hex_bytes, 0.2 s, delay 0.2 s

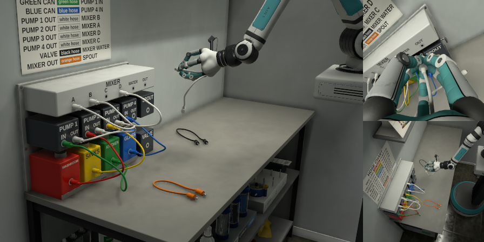R 16 273 1571, -86 33 39, 30 94 -14, 11, tips 0 -12 146, 10 -2 146, 7 11 146, -9 13 147, -14 -5 147. Base. Camera 641, 1 29 96, 100 -3 0

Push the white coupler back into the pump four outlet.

76283F89082E7AA94EDA7800800800800800800800800800800800800800800800800800800
